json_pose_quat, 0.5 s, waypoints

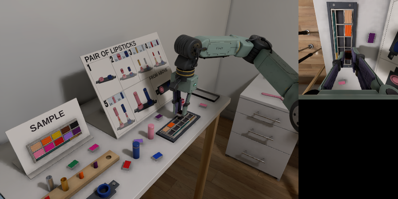R 631 108 49, 0 0 -100, 100 1 0, 19. Base. Camera 273 775 529, 52 -68 -51, -78 -62 2
{"arm": {"position": [0.631, 0.108, 0.049], "rotation": [0.002, 0.703, 0.711, 0.000], "gripper": 0.019}, "base": [0.000, 0.000, 0.000]}

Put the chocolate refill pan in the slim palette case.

{"arm": {"position": [0.629, 0.107, 0.043], "rotation": [0.001, 0.703, 0.711, -0.002], "gripper": 0.016}}
